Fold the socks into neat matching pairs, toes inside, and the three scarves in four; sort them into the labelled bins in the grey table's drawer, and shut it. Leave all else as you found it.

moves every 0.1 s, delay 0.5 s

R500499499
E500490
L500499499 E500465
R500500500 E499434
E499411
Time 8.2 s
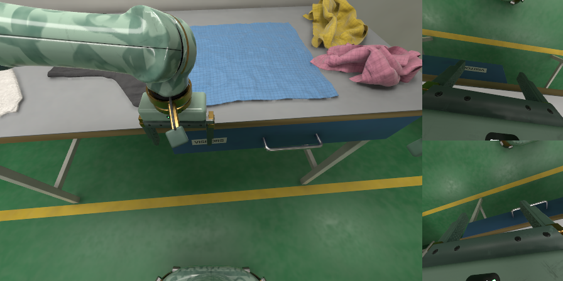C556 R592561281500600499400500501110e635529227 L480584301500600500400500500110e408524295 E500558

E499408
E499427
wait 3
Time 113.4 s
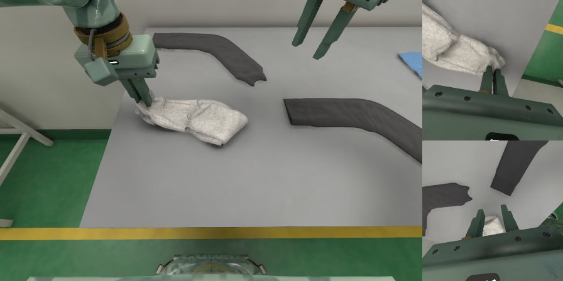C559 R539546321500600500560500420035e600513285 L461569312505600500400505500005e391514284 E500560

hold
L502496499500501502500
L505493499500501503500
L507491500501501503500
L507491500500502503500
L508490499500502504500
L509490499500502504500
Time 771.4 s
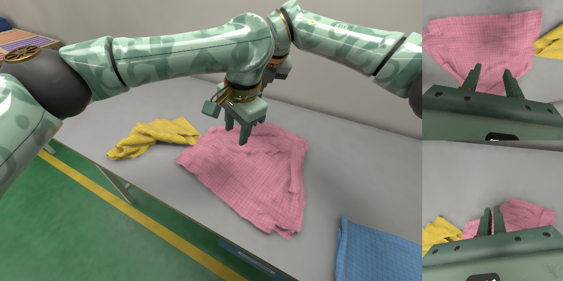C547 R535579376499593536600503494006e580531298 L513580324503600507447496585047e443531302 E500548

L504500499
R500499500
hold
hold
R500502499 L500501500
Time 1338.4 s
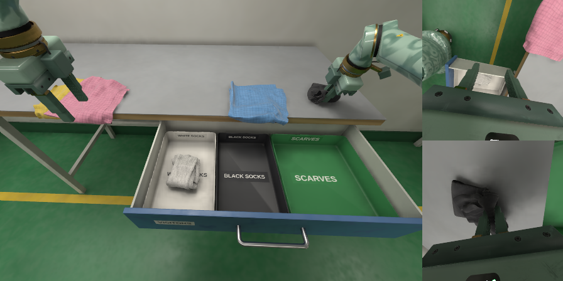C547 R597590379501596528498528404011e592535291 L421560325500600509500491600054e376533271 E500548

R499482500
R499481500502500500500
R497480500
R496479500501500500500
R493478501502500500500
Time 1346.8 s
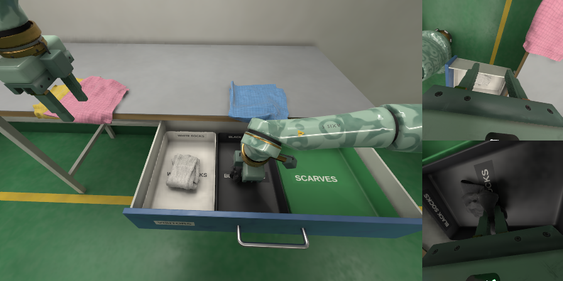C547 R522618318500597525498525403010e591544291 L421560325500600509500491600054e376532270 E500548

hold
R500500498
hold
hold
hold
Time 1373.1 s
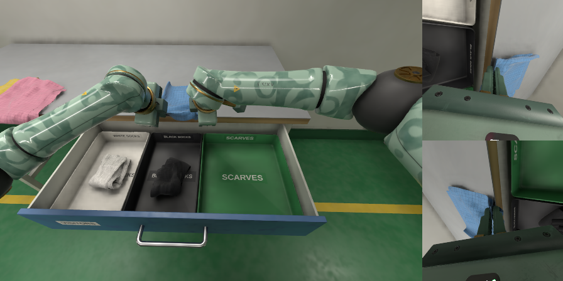C547 R491590358494579561508561421005e562535299 L457590358507579561509439578002e396564283 E500548

R500483502 L500484502
R500483502498500499500 L500483502498500500500
R500482503498500499500 L500481502498500500500
R500481502498500500500 L500481502498500500500
R500480502498500500500 L500480503498500500500
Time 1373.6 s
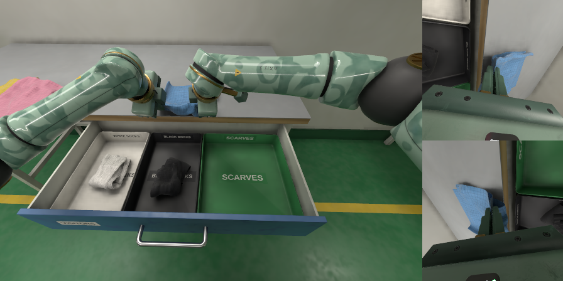C547 R492582360494581559507559420003e562531299 L457582360507581558509441580002e398559286 E500548

R500480502498500500500 L500479503498500500500
R500479502498500500500 L500479502497500501500
R500478502497499500500 L500479501497500501500
R500478501497499500500 L501478500498500500500
R500477500498500500500 L500477500498500500500
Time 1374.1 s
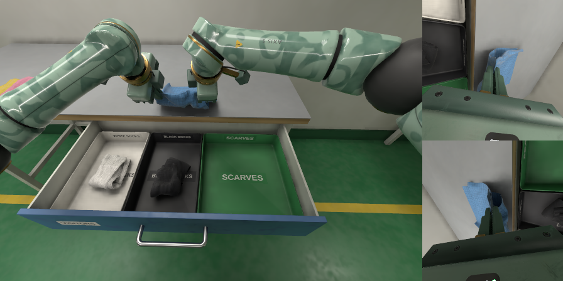C547 R491573361495583556508556417003e559525298 L457573362506583555509444583002e400552289 E500548

R500475499498500500500 L501476500498500500500
R501473499498500500500 L501474499498500501500
R502473499498500499500 L502473498498500501500
R503473499498500499500 L503473498498500500500
R503474499498500500500 L503474499497500500500
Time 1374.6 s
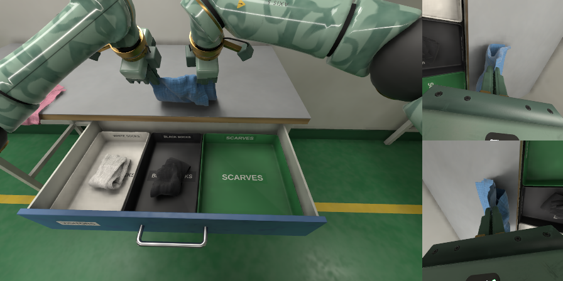C547 R492561363495586551508552415003e557519297 L457561363506586551510449585002e404544292 E500548

R504477498498500500500 L504476499
R505481498497500500500 L505481498498500501500
R506484497497500500500 L506485497497500501500
R510487494496500500500 L511488494496500500500
R516489490496500499500 L516489489496500500500
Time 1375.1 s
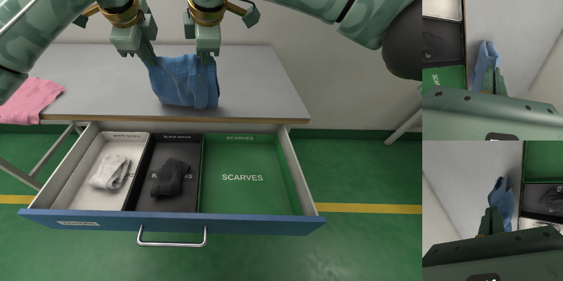C547 R493547362496588548509548413003e554511294 L458547362505588547510453588002e408533294 E500548

R520491486496500499500 L519490485495500501500
R522492483495500499500 L522492484495500501500
R523494484495500500500 L523494484496500500500
R523497485495499500500 L523496485496500500500
R521498487496499499500 L522498488496500500500
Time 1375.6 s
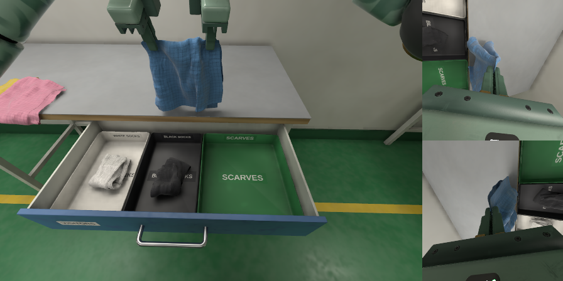C547 R498539360496591542509542410003e555506292 L463539360505591541510458590002e414524295 E500548

R520499490497500499500 L521499490497500500500
R519500491 L520501491497501500500
R520501491498500500500 L519501492
R520501492497500500500 L519501492498500500500
R518501493497500500500 L519501492498500500500
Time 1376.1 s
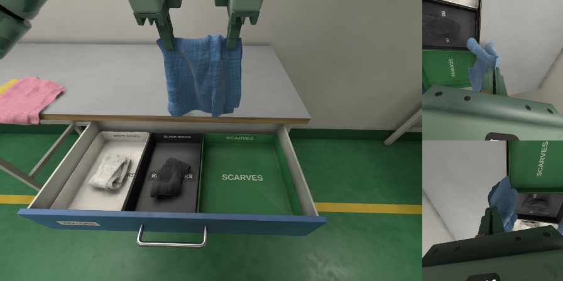C547 R510536352497594534509534407003e568503290 L475536352504594534510466594002e422518295 E500548

R518502493498500499500 L518502493498500500500
R518503493498500499500 L518503493498500500500
R517503494 L518503493498500500500
R517503495498500500500 L516503494
R516504495 L515504495499500500500
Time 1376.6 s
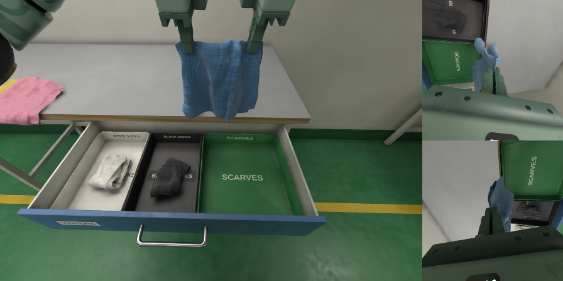C547 R521537348497595530509530405003e578503288 L486537348504595530511470595002e430515296 E500548

R515505495498500500500 L515504496498500501500
R514505496 L514504496
R513504497498500499500 L513504496499500500500
R512504497 L512505497
R510504497499500500500 L510505497499500500500
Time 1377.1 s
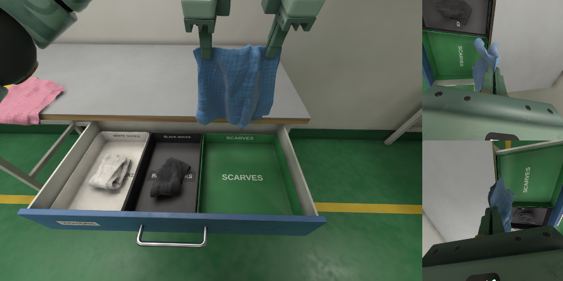C547 R530539345497596527509527404003e587505285 L495539345503596526511473596002e437515296 E500548

R506503498 L507502498
R502500499 L502500499
hold
hold
hold
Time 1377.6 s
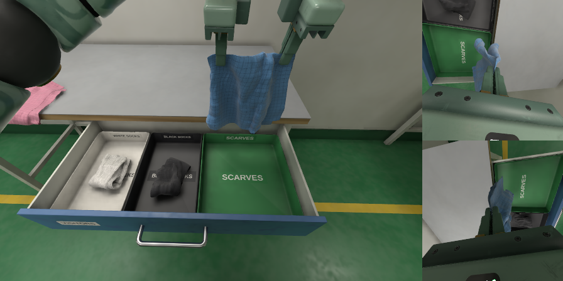C547 R537542344498597524510524403003e592506283 L502542344503597524511476596002e443515295 E500548

hold
L500499499
hold
hold
hold
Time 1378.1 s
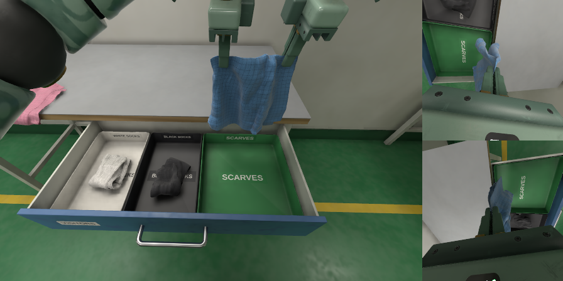C547 R538543344498597524510524403003e592507283 L503542344503597524511476596002e444515295 E500548

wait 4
R500502494 L500502494
R499505489499500500500 L499505489499500500500e493506502
R499506486 L498507486
R499507484499500500500 L499508485498500500500
R499509482498500500500 L499509483
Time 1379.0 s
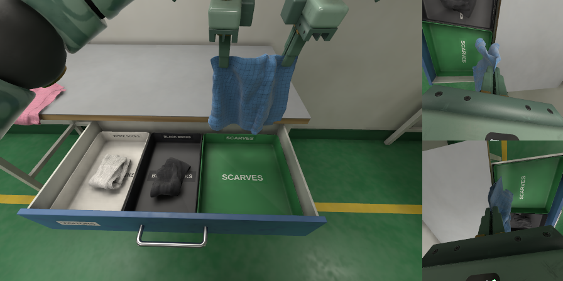C547 R538543344498597524510524403003e592507283 L503542344503597524511476596002e444515295 E500548

R498510481 L499510481498500500500
R498511480498500500500 L498511481498500500500
R499511479498500499500 L498511479498500500500
R499512478497500499500 L498512478498500501500
R498512478 L499513478497501501500
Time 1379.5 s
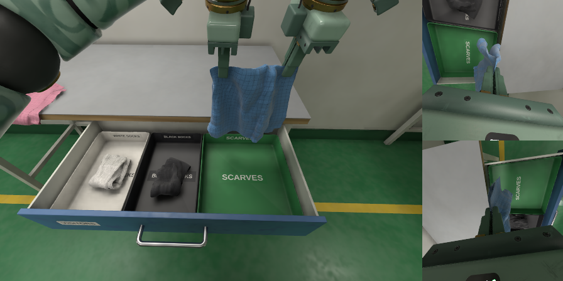C547 R537547336498597523510523403003e596509282 L503547336503597522511478597002e439518297 E500548

R498513478498500500500 L499513478
R498514477497500500500 L498513478498500500500
R498513477497500500500 L498513477497500500500
R498513477497500500500 L498513477497500500500
R498514477497500500500 L499513477497500500500
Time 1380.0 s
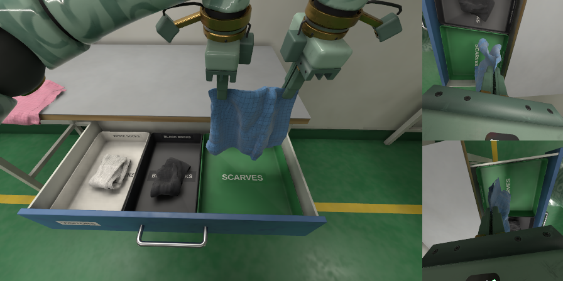C547 R537554325499598519510520402003e601512280 L502554325502598519511481598002e433520297 E500548

R499513478497500500500e505504498 L498513478497500501500e497507501
R499513479497500499500 L498513479497500501500
R498513480 L499513480498500500500
R499513481498500500500 L499513481498500500500
R500512482497500500500 L499512482497500500500
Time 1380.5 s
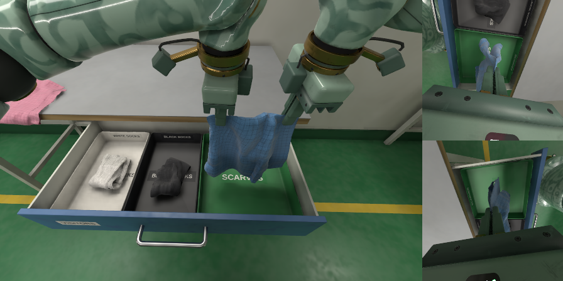C547 R535562313498599515509515402003e604516279 L501562313502599515511485598002e429522297 E500548

R500512484497500500500 L500511484497500500500
R499511486497500500500 L500511486497500501500
R499509488 L500510488
R500508490498500500500 L500508490498500500500
R500505494 L500504494
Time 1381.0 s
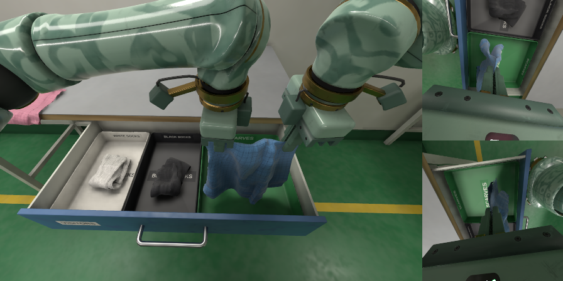C547 R535569302499599511510511401003e606519279 L500569302502599510511490599002e428525298 E500548

hold
R500499499 L500500499
hold
hold
hold
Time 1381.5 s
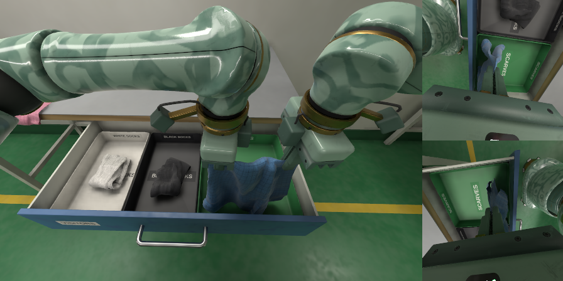C547 R535574297499600507510507401003e607522279 L500574297501600507511493599002e428527298 E500548

hold
hold
hold
hold
hold
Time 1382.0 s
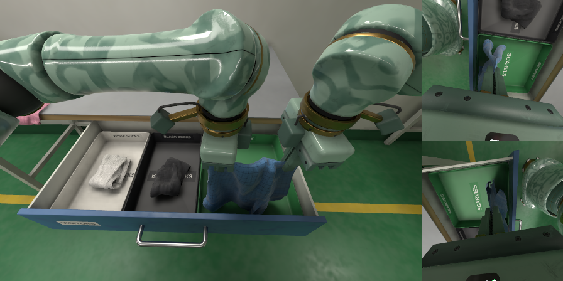C547 R535574296499600507510507401003e607522279 L500574297501600506511493599002e428528298 E500548

hold
hold
hold
hold
hold
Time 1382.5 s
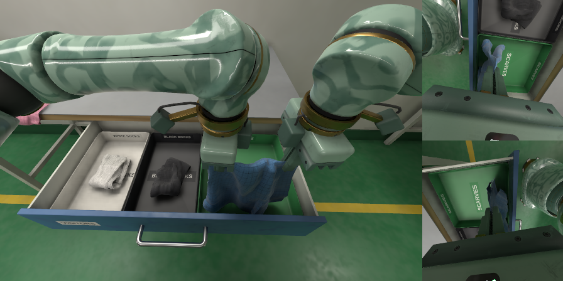C547 R535574297499600507510507401003e607522279 L500574297501600507511493599002e428528298 E500548

hold
R501504500 L501504500
R502509501499500499500 L501508501499500500500
R502511502498500499500 L502511502
R502511502 L502512502499500500500
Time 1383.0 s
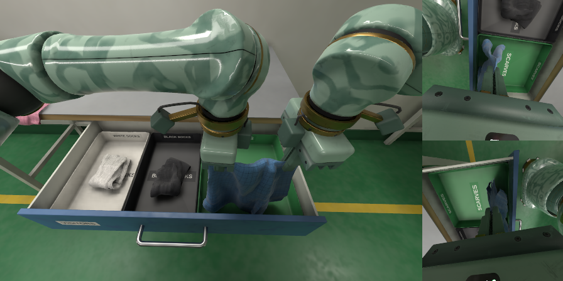C547 R535574297499600507510507401003e607522279 L500574297501600507511493599002e428528298 E500548

R502512503499500500500 L502512503498500500500
R503513505498500500500 L502512505498500500500e503515501
R502513508498500500500 L502513507498500500500
R501513509498500500500 L502513509
R501513511498500499500 L501513511499500500500
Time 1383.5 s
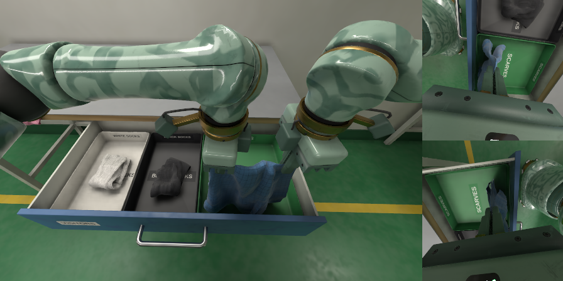C547 R536579297500600505510505401003e607525279 L501579298501600505511495599002e429531298 E500548

R501513512 L500513512498500500500
R500513513499500500500 L500513513
R500513514 L500513513
R500514514 L501514514
R500514514 L501514515
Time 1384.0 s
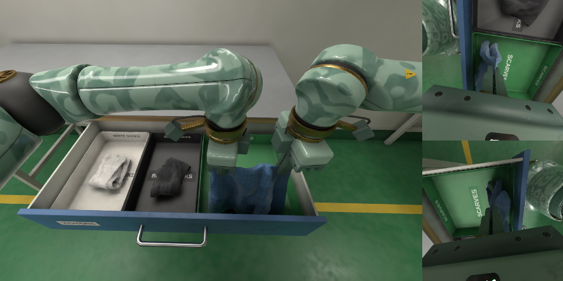C547 R537586302501600501510501400003e606529281 L502586302500600501511499599002e430539299 E500548

R500513515501501500500 L500514515
R500514516 L500513515
R500514516 L500514515501500500500
R500514515501500500500 L500514515502500500500
R500514515503500501500 L500514515503500500500e504516497
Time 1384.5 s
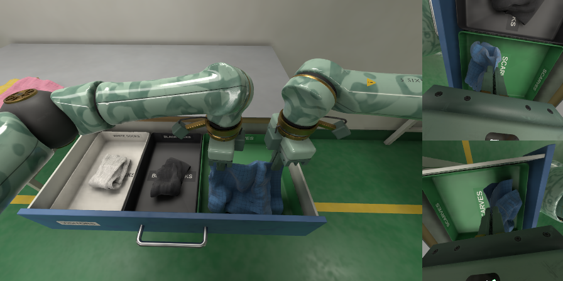C547 R537594310501600500510500401003e604533283 L502595310500600500511500599002e431546298 E500548

R501514515504500501500 L500514515503500500500
R501514515504500500500 L500514515503500499500
R500514514503500500500e495504503 L500514515504500499500
R500513514503500500500 L500514514504500500500
R500512514504500500500 L501512513504500500500
